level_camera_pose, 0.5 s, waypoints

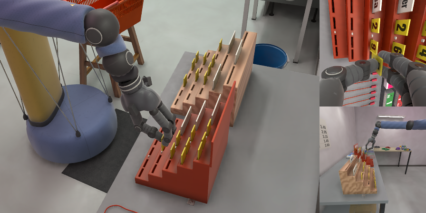R -37 859 779, 36 92 -13, 87 -38 -32, 0, tips 0 -1 172, 15 19 180, -15 19 180. Base. Camera 1054, -3 69 72, 100 4 0
R491715445536592487587462468000t500500500i500500500m500500500 B500500500

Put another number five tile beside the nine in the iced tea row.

R493723438537592486586461468000t500505498i500493498m500492497
